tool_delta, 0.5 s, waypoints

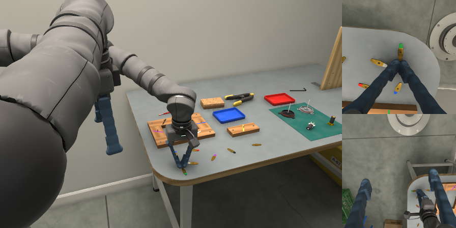R -156 323 458, 0 100 0, -43 0 91, 124. L 26 595 641, 0 100 0, -98 0 -21, 0. Camera 607, -1 52 85, 100 2 0

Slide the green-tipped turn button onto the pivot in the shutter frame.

R500500500 L526493501500500498500
